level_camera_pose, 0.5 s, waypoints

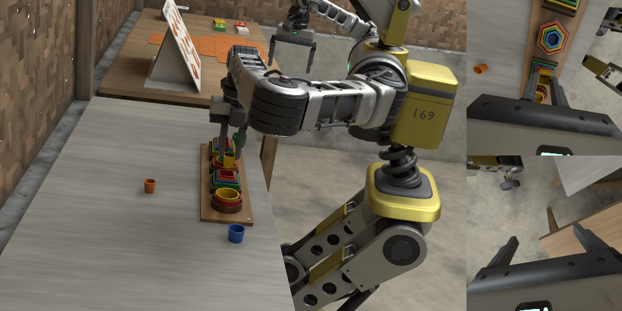R 235 410 1684, 0 100 0, -98 0 22, 110. L 61 486 1124, 0 100 0, 100 0 7, 25. Base. Camera 581, 6 40 91, 99 -14 0
R559603671500600500402500522110 L515621531500600500600500507025 B500500500

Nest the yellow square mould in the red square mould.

R559602671500600500402500522110 L515623527500600500600500505021
